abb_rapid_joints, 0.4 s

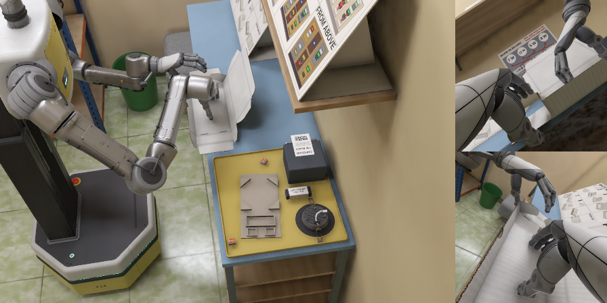R joints 41 31 -49 110 57 -68 -15, 572 -4 817, 11 0 -99, 15 99 2, 79, tips 11 4 134, 25 99 136, 6 99 135, -11 99 132. L joints -11 19 -28 113 -57 -20 68, 541 160 828, 75 -14 -64, -63 12 -77, 79, tips 11 -3 134, 24 -98 136, 6 -98 135, -11 -99 132. Torso joints 698. Base. Camera 526 -1346 2170, 5 64 -77, 99 -14 -6
T_ROB_R: MoveAbsJ [40.6,30.6,-49.0,110.4,56.6,-67.9,-14.8], vmax, fine, tool0;
T_ROB_R: g_MoveTo 79.0;
T_ROB_R: Set_thumb [10.9,3.5,134.0];
T_ROB_R: Set_index [24.5,99.0,135.7];
T_ROB_R: Set_middle [6.5,98.5,135.4];
T_ROB_R: Set_ring [-11.4,99.5,131.6];
T_ROB_L: MoveAbsJ [-10.8,19.2,-27.7,113.1,-56.6,-19.7,68.4], vmax, fine, tool0;
T_ROB_L: g_MoveTo 78.9;
T_ROB_L: Set_thumb [10.8,-3.2,134.1];
T_ROB_L: Set_index [24.5,-98.1,135.7];
T_ROB_L: Set_middle [6.3,-98.4,135.3];
T_ROB_L: Set_ring [-11.1,-98.7,131.7];
Set_torso [697.5];
Set_base [0.0,0.0,0.0];

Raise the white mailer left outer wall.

T_ROB_R: MoveAbsJ [39.8,30.5,-49.0,109.9,56.6,-66.8,-15.7], vmax, fine, tool0;
T_ROB_R: g_MoveTo 64.0;
T_ROB_R: Set_thumb [11.9,8.7,134.2];
T_ROB_R: Set_index [24.2,99.7,135.6];
T_ROB_R: Set_middle [6.4,97.9,135.4];
T_ROB_R: Set_ring [-11.3,98.9,131.6];
T_ROB_L: MoveAbsJ [-4.9,30.7,-33.7,118.1,-43.6,-24.6,65.9], vmax, fine, tool0;
T_ROB_L: g_MoveTo 79.1;
T_ROB_L: Set_thumb [10.9,-3.0,134.1];
T_ROB_L: Set_index [24.5,-98.3,135.7];
T_ROB_L: Set_middle [6.3,-98.6,135.3];
T_ROB_L: Set_ring [-11.1,-98.8,131.7];
